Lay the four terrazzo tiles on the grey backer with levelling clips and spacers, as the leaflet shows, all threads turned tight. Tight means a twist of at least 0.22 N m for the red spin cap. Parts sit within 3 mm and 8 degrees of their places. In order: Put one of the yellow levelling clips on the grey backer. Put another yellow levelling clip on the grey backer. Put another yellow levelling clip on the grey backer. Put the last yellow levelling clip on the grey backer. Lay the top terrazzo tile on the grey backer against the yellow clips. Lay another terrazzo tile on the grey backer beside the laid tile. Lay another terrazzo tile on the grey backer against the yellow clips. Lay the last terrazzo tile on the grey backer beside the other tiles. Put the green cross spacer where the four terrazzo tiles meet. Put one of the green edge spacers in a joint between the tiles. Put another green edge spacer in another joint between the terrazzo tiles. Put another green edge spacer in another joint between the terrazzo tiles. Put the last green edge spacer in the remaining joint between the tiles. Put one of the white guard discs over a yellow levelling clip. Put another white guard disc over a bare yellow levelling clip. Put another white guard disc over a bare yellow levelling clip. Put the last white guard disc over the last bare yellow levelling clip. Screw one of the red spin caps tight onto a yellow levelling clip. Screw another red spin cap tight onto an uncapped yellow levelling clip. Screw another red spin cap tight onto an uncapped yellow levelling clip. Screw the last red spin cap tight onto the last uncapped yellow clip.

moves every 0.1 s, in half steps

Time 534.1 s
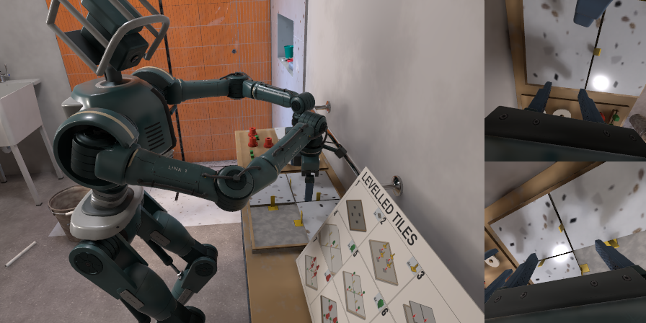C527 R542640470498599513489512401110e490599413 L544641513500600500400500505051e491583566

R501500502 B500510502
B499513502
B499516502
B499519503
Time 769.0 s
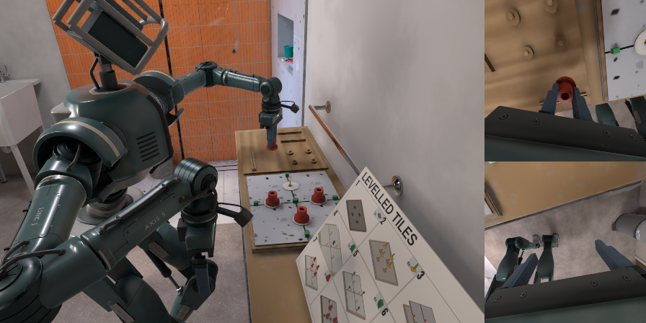C527 R474629379497600499501499400110e423585328 L521635540499600502462501408025e462576588

L522502410497460500500
L522502410498460499500
L521500412500460500500
L522500410500458500500e562492451
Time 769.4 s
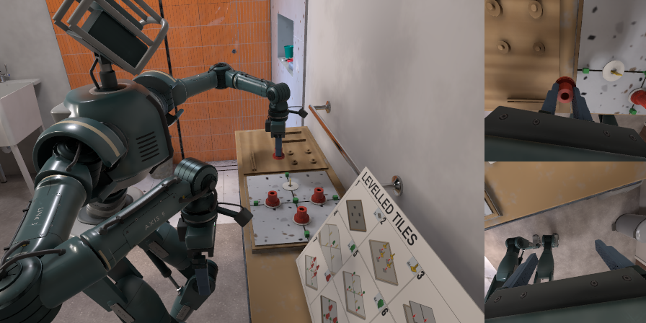C527 R474629379497600499501499400110e423585328 L526635522499600502490502401025e476576579

L520500409498460499500
L520498409498460499500
L521500412498460499500
L519502421500464500500
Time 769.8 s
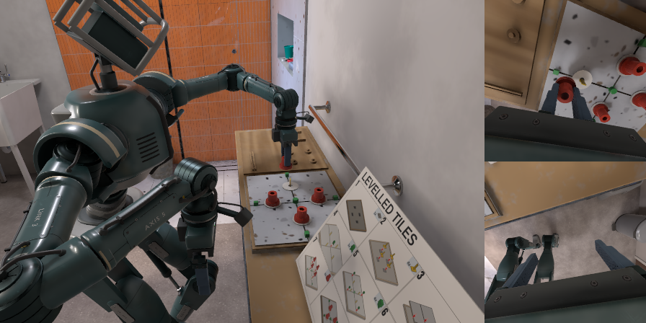C527 R475629379497600499501499400110e423585328 L530635503500600502519502402025e488575567

L516504433500470500500
L509512455497480500500
L506518475498490499500
L503518492500496500500
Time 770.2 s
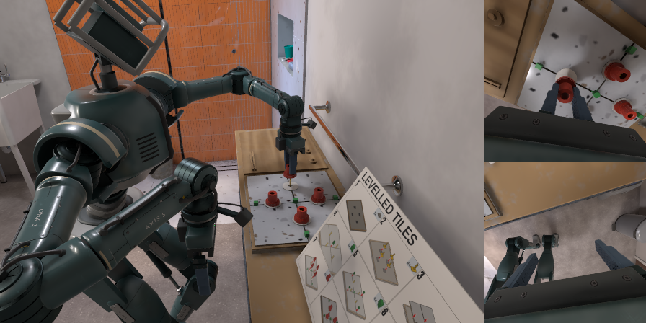C527 R475629379497600499501499400110e423585328 L532637495499600501530501405025e494577559

L501512498
hold
hold
L500500500
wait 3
L501502498
L501506498
